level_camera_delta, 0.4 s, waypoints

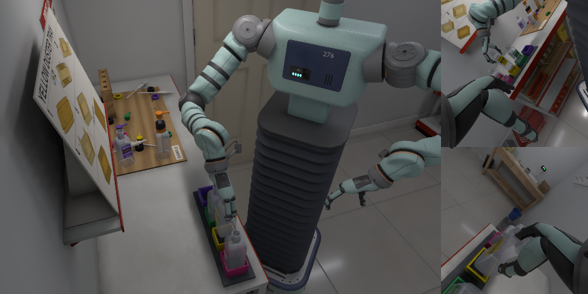R 26 711 570, 0 100 1, 29 1 -96, 46, tips 12 9 104, 18 68 105, 4 68 105. L 357 697 578, 0 100 0, 100 0 4, 81, tips 13 10 103, 18 -89 104, 3 -90 105. Base. Camera 879, 1 65 76, 100 -1 0

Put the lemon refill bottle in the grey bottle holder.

R501517499499499502485t502511499i500494499m499494499 L500500500500500500500 B500500500
